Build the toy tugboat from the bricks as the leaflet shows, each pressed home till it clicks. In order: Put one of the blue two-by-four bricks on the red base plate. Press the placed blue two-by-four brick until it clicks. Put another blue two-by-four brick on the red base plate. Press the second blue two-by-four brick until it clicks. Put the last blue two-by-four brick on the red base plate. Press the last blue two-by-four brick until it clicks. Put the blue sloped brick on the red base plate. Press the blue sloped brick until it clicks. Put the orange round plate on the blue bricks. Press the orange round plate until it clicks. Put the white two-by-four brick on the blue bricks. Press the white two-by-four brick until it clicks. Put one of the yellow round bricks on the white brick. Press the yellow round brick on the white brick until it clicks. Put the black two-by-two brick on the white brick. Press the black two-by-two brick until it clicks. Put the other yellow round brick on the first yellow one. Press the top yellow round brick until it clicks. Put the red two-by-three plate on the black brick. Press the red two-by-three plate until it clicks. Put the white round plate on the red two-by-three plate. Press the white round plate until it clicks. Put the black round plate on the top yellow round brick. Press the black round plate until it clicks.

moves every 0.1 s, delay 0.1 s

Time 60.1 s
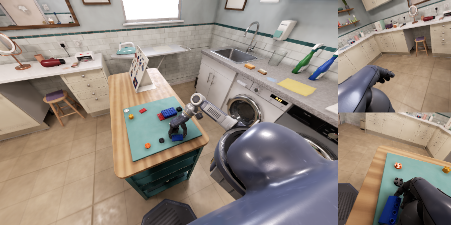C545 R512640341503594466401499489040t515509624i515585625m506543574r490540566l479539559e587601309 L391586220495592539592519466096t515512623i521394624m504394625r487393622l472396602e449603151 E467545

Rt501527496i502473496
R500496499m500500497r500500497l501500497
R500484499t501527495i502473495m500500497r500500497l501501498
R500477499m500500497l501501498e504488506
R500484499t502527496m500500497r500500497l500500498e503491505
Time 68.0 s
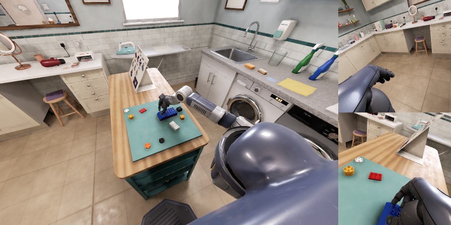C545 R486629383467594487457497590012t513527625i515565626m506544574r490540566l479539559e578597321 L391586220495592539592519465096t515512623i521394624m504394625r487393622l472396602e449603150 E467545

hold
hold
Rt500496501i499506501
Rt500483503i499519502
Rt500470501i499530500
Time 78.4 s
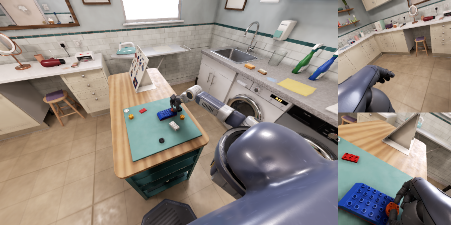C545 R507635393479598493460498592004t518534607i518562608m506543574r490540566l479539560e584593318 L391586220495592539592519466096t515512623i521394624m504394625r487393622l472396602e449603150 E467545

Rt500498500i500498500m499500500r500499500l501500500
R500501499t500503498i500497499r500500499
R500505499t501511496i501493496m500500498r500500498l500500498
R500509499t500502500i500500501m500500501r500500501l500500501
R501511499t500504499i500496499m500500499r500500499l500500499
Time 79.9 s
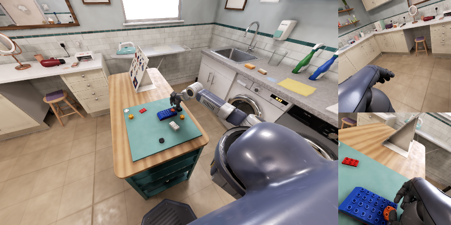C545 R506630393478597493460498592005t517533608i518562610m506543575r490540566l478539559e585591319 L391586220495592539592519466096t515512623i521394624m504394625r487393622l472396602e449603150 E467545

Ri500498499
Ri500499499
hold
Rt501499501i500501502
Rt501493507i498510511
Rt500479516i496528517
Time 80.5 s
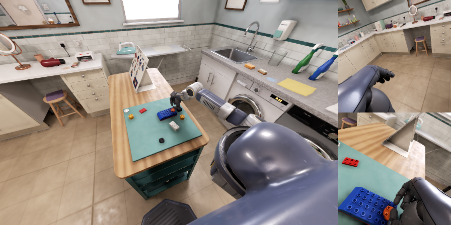C545 R506630393478597493460498592002t518535607i518560610m506543575r490540566l478539559e585591319 L391586220495592539592519466096t515512623i521394624m504394625r487393622l472396602e449603150 E467545

Rt501464517i497538513
Rt500464510i500534504
Rt498474501i501517499
Rt497487497i501507498
hold
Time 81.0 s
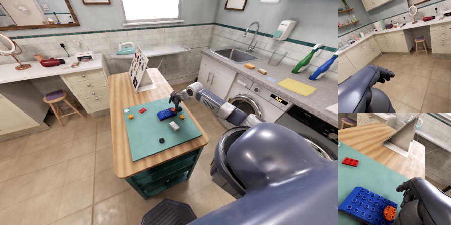C545 R506630393478597493460498592067t517492624i515604624m506543575r490540566l478539559e585591319 L391586220495592539592519465096t515512623i521394624m504394625r487393622l472396602e449603150 E467545

hold
R501496491501494498500t499511501i499493500
R501494484502487496500t499517501i499489500
R500495483504481494500t500516501i500489500
R500496484505476493500t500512500i500489500e504491501
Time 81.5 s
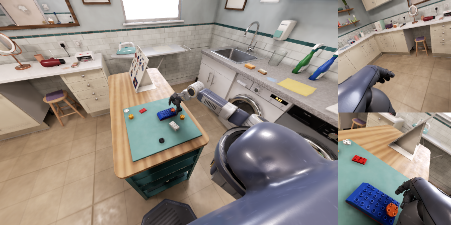C545 R507629388485599493444497583049t515503624i515591625m506543575r490540566l478539559e586590318 L391586220495592539592519466096t515512623i521394624m504394625r487393622l472396602e449603150 E467545

R500497484505474493500t500513500i500488500e504491501
R500498484506474493500t500507500i500488500e503495500
R500498483507474494500t500505500i500495500e502498499
R500498483508473495500t500503500i500497500e503498498
R501499483509473496500
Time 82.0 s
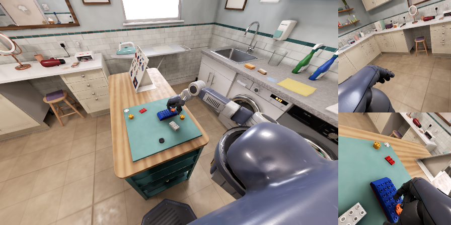C545 R507628381498600501413498550032t515514624i515579625m506543575r490540566l478539559e588587318 L391586220495592539592519465096t515512623i521394624m504394625r487393622l472396602e449603150 E467545

R501500483509473496500i500496500m500500499
R501500483509474497500t501511499i501486498m500500497r500500498l501500499
R502500483509474499500t500503500i500496500m500500499r499500500l501500500
R502501483509473500500t500498500i500504500m500500501r500500501e503504494
R502502483509473500500r500500501l500500501
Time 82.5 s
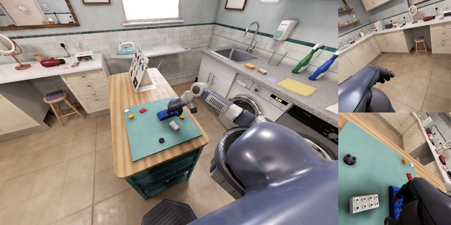C545 R508628371497598520400499495023t515520624i515573625m506543573r490540566l479539559e590589314 L391586220495592539592519465096t515512623i521394624m504394625r487393622l472396602e449603150 E467545

R503503483509473501500
R503503484509474502500t500499500i500501500
R503505485509475503500e501507493
R502507486508476503500e500506494
R502509488505481503500e499507495
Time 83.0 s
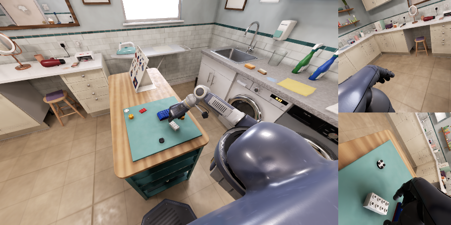C545 R508630364483593531412500452029t515516624i515577625m506543574r490540566l479539560e591593311 L391586220495592539592519465096t515512623i521394624m504394625r487393622l472396602e449603150 E467545

R502510490504487502500
R501507494502493501500
hold
hold
hold
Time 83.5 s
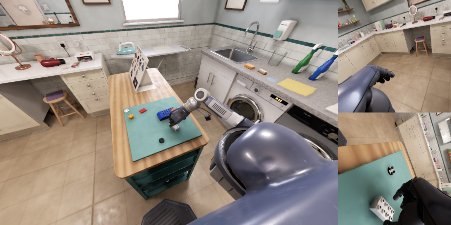C545 R508634361474591532422500437029t515516624i515577625m506543574r490540566l479539560e591596309 L391586220495592539592519466096t515512623i521394624m504394625r487393622l472396602e449603151 E467545

R500506501t500505500i500496500
R500512502
R500512500t500505500i500495500
R500509499t500504500i500496500
R501505500500501500500t500504500i500496500
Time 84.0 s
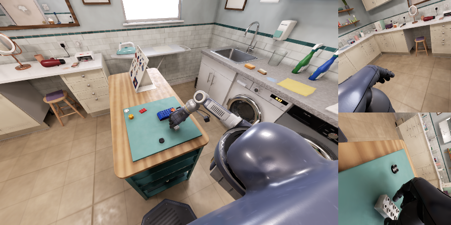C545 R508638361475592531422500437022t515521624i515573625m506543574r490540566l479539560e590598308 L391586220495592539592519465096t515512623i521394624m504394625r487393622l472396602e449603150 E467545

Rt500504500i500496500
Rt500504500i500496500
Rt500504500i500496500
Rt500503499
R500497499t501513497i502487497m500500498r500500498l500500498
R500486499t502522493i503478493m500500497r500500497l501500497
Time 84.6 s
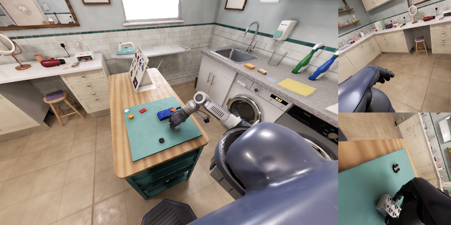C545 R509639361475592531421500438016t515525625i515569626m506543574r490540566l479539560e589598308 L391586220495592539592519466096t515512623i521394624m504394625r487393622l472396602e449603151 E467545

R500476499t502524492i503475491m500500497r500500497e504488506
R500482499t502525492i503475491m500500497r500500497l501501497
Rm500500497r500500497
Rm500500497r500500497l500500498
Rm500500497r500500497l500500498
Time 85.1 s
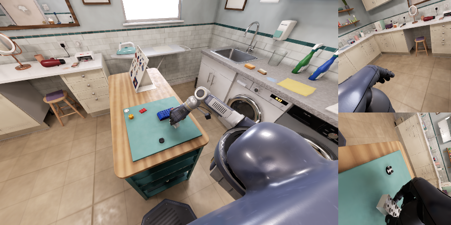C545 R509632361475592531421500438014t515527624i515567625m506543570r490540562l479540555e591595309 L391586220495592539592519466096t515512623i521394624m504394625r487393622l472396602e449603151 E467545

hold
Rm500500497r500501497l500501498
hold
Rm500500497l500501498
R500500500
Rm500501498r499501499l500501499
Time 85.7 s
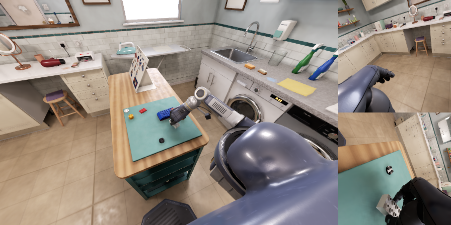C545 R509632362475592531421500438014t515527624i515567625m506543564r490541557l478541552e591595309 L391586220495592539592519466096t515512623i521394624m504394625r487393622l472396602e449603150 E467545

hold
hold
R498494503500506500500m500501500r500502499
R495490507500513500500
R494491509500518500500
R493493509501522500500e504498497
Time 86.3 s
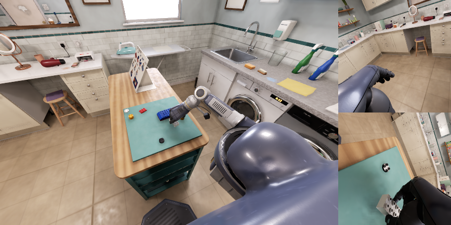C545 R507630363478592534416500446014t515527624i515567625m506545563r490543556l478542551e591595309 L391586220495592539592519466096t515512623i521394624m504394625r487393622l472396602e449603150 E467545

R492495509501525500500e504497497
R493496509500526500500e502497499
R493496510500526500500
R492496510500526500500
R492497510500526500500
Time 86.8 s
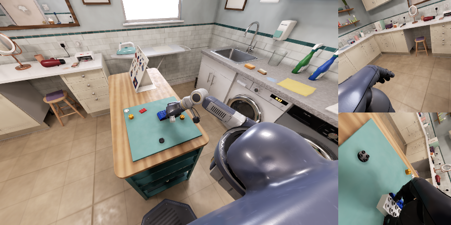C545 R504628370496592540401500490014t515527624i515567625m506545563r490543556l478542551e592593309 L391586220495592539592519466096t515512623i521394624m504394625r487393622l472396602e449603151 E467545

R492498511500526500500
R492498512500526500500
R492497512501527500500
R492498511501527501500
R492499512501526501500
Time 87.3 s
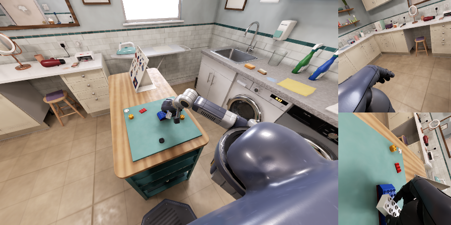C545 R500627376516592537408501539014t515527624i515567625m506545563r490543556l478542551e585595316 L391586220495592539592519466096t515512623i521394624m504394625r487393622l472396602e449603150 E467545

R493500512500526500500e474502520
R493500512500526500500e472499521
R493501512501525500500
R493502511500523500500
R494504511500519500500
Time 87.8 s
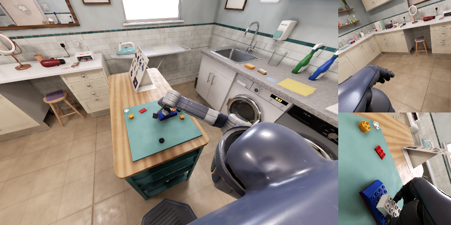C545 R497627383531592525438500578014t515527624i515567625m506545563r490543556l478542551e570597326 L391586220495592539592519466096t515512623i521394624m504394625r487393622l472396602e450603150 E467545

R495505510501513499500
R498506505500506500500t501525492
R500506501500502500500
hold
hold
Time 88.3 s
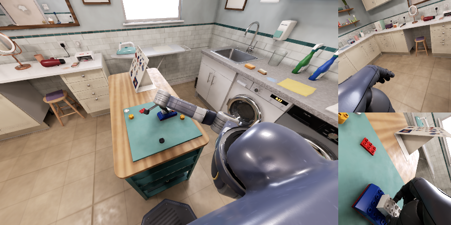C545 R495630387536591518456500590014t514527624i515568625m506545563r490543556l478542551e561598330 L391586220495592539592519465096t515512623i521394624m504394625r487393622l472396602e450603150 E467545

hold
R501500500501501502500
R503501501502502503500
R504504500
R503506500501501500500
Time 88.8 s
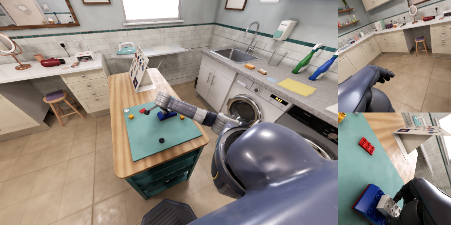C545 R495631387534592519457498590014t514527624i515568625m506545563r490543556l478542551e562599329 L391586220495592539592519466096t515512623i521394624m504394625r487393622l472396602e450603150 E467545

R501504500
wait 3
Rt501513497i502487497
R500500499t500501500i500500501
R500499499t500499500i500501500
R500497499t500497500i500502500
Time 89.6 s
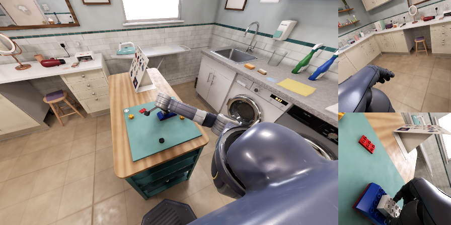C545 R495632387535592519458497591016t513526624i514569626m506545563r490543556l478542551e562600329 L391586220495592539592519466096t515512623i521394624m504394625r487393622l472396602e450603151 E467545

R501489499t500497499i500503499e502493504
R501481499t500495500i500504500m500499503r500499502l500499501e502489506
R501485499t501496500i500503500m500499507r500497503l500500503
Rm500498507r500499505l500499503
Rt502499500m500500506r500499503l501498506
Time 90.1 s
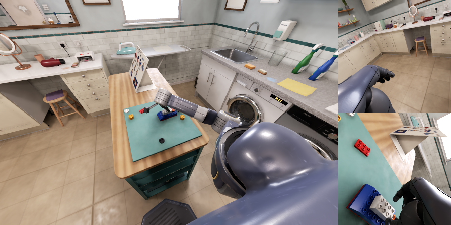C545 R495627387535592519458497591023t514521624i514573625m506544568r490541558l478541553e562597330 L391586220495592539592519466096t515512623i521394624m504394625r487393622l472396602e450603151 E467545

Rt501500500m500500502r500501505
Rt501504500i501495500m500500504r500499506l501499505
R501500499501499500500t500512500i501487500
Ri501487500
R501501500501499501500t500511500i501489500
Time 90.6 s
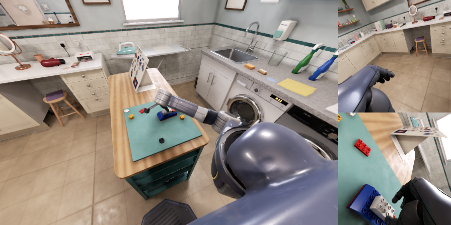C545 R496627387535592520457497590012t515527624i515566626m507543574r490540566l479539560e562597330 L391586220495592539592519465096t515512623i521394624m504394625r487393622l472396602e450603151 E467545

R501501500501499501500t500503500
R501501499501499501500t500503500i500497500
R500501499501499501500t500499500
R500501500501499500500t501506498i501492497m500500499r500500499l500500499
R501501500501499500500t500503500i500499500m500501500r500500499l500500499
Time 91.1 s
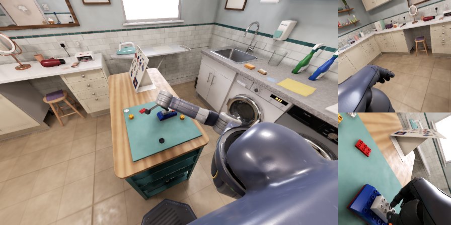C545 R495628387533592522456495590002t515534624i516558626m506543574r490540566l479539560e564598329 L391586220495592539592519466096t515512623i521394624m504394625r487393622l472396602e450603151 E467545

R501504499t501505499i501495498m500500499
R501508499t501510497i502490496m500500497r500500497l500500498
R501511499t500499501i499503501m500500501r500500501l500500501
R500514500i499505502m500500501
R500517501t502502500i500501501m500500501r500500501l501500500
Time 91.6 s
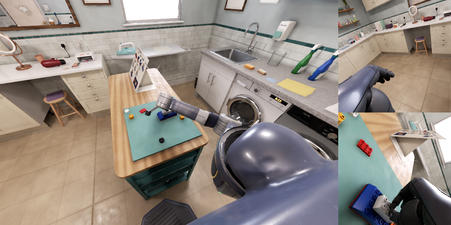C545 R495630388533592523455493589000t513539623i517551624m507543573r490540565l478539559e564599329 L391586220495592539592519466096t515512623i521394624m504394625r487393622l472396602e450604152 E467545

R500519501t502503499i500499500m500500497r500500497l501500497
R500519501
R500517502t502502500i500501500m500500497r500500497
R500505503t502500500i499503500m500500497r500501497l500501498
R501493503t502499501i499504501r500501498e502493505
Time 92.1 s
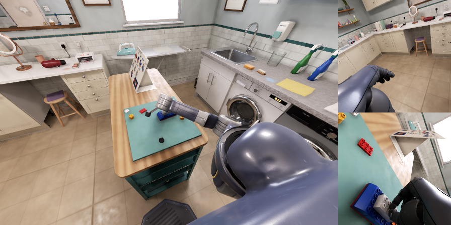C544 R495630388533591524456493589000t513539623i517551624m507543570r490540562l479539556e563600329 L391587220495592539592519466096t515512623i521394624m504394625r487393622l472396602e450604152 E467545

R501491503m500500499r500501499
R501494500t501498501i499505502m500499504r500498503l500498503
hold
Rr500499503
Rm500501502l501500502
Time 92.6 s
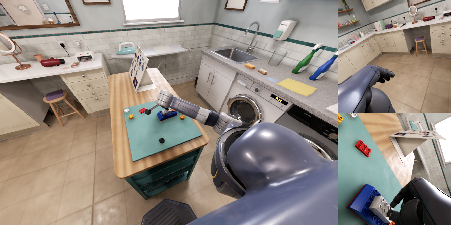C545 R496627388533592523455494589000t515537624i516557626m507543572r490539564l478538558e564598329 L391586220495592539592519465096t515512623i521394624m504394625r487393622l472396602e449603150 E467545

Rr500501501
R503499499500499500500t500494500i499505499r500501501l500501501
R513495495500496500500t500486500i499514499r500501501
R523493492499492499500t500481500i499519500
R529494490499487499500
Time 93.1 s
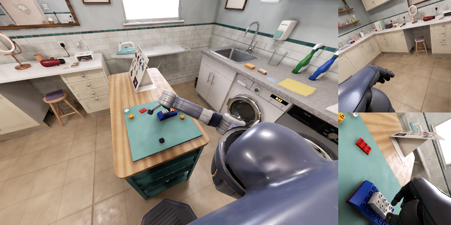C545 R500626386532592524451494587012t515528624i515566625m507544574r490540565l478539559e567598327 L391586220495592539592519465096t515512623i521394624m504394625r487393622l472396602e450603150 E467545

R531497490499484499500
R532501489499483498500e537497471
R531505490499483498500
R529509491499484498500
R525513492499485498500
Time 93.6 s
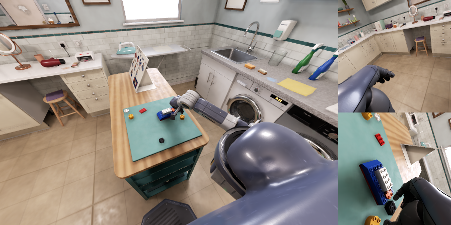C545 R516627382527591531427498568029t515517624i515577626m507544574r490540566l478539559e586598313 L391586220495592539592519466096t515512623i521394624m504394625r487393622l472396602e449603150 E467545

R516517494499489499500
R509517497499493499500
R504510498
hold
hold
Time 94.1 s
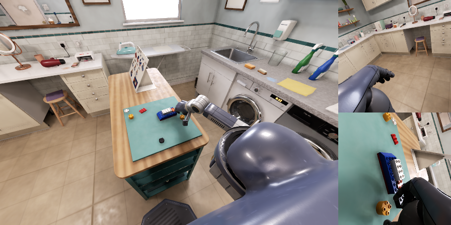C545 R522634380523591534418500557029t515517624i515577626m507544574r490540566l478539559e593598302 L391586220495592539592519465096t515512623i521394624m504394625r487393622l472396602e449603150 E467545

R499505500t500502500i500498500
R498511500501500501500t500506500i500494500
R498511500
R500509500i500494500
Rt500504500i500494500
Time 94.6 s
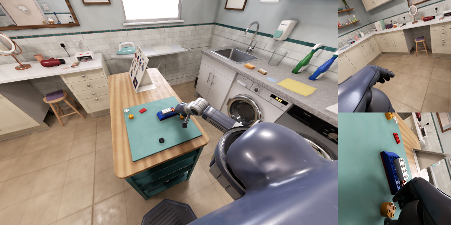C545 R521639380523591535418499557020t515522624i515571626m507544574r490540566l478539559e592601301 L391586220495592539592519466096t515512623i521394624m504394625r487393622l472396602e449603150 E467545

R501501499i500494500
Rt500504500i500494500
Ri501495499
Rt501513497i502486496m500500498r500500498l501500498
R500497499t502522494i504477492m500500497r500500497
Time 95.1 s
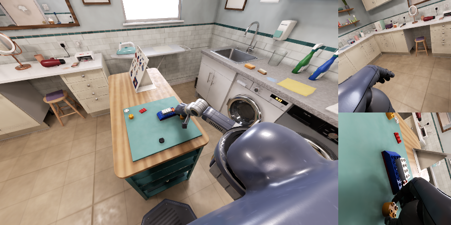C545 R522639380523591535418499557017t515524625i515567626m507544574r490540566l478539559e592601301 L391586220495592539592519466096t515512623i521394624m504394625r487393622l472396602e449603150 E467545

R500486499t503526492i504475491m500500497l501500497
R500476500t502527491i504474490m500500497r500500497e505485510
R500482499m500500497r500500497l501500497e504487508
Rm500500497e501496502
Rt503526492m500500497r500500497l500500498
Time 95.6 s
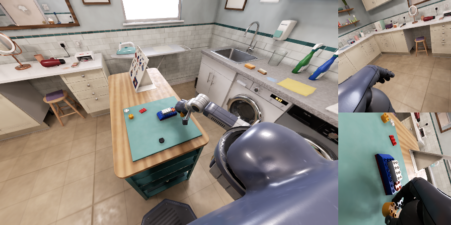C545 R522632380523591535418499557014t515525624i515565625m507544569r491540561l479539555e594597303 L391586220495592539592519466096t515512623i521394624m504394625r487393622l472396602e449603150 E467545

Rm500500497l500500498
R499498500
R495492502500503500500m500500497r499501498l500501498
R490487504500506499500
R485486506500510499500
R482487507500513500500m500501498r500501499l500501499
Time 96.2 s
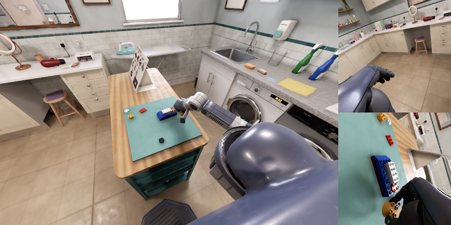C545 R519629381525591533420500560015t515525624i515565625m507544564r490541558l479540552e591596307 L391586220495592539592519466096t515512623i521394624m504394625r487393622l472396602e449603150 E467545

R480488508500515500500
R480489509500516500500
R479490509500515500500r500502499l500501499
R479492508500515499500
R479495508500515499500
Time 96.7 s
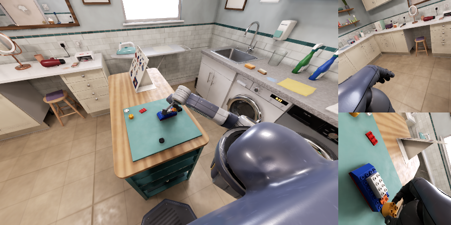C545 R509623386533591525440500580015t515525624i515565625m507545562r490542556l478541551e578595323 L391586220495592539592519466096t515512623i521394624m504394625r487393622l472396602e449603150 E467545

R480498508501513500500
R484503506501510500500
R489507504500507500500e484497509
R494508502
R499507500
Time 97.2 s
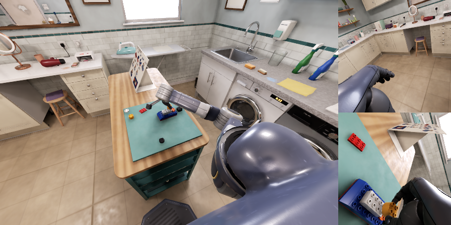C545 R499624389538591516460501592015t515525624i515565625m507545562r490543556l478542551e563593332 L391586220495592539592519465096t515512623i521394624m504394625r487393622l472396602e450603150 E467545

R501504499
hold
hold
R500500499501500500500
R501501499
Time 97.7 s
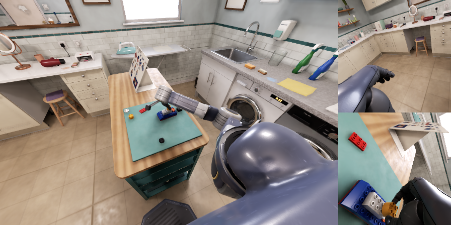C545 R499625390538591517460500591015t515525624i515565625m507545562r490543556l478542551e563593332 L391586220495592539592519466096t515512623i521394624m504394625r487393622l472396602e450603150 E467545

R501503499
R501505499
hold
hold
Rt502520494i503481494
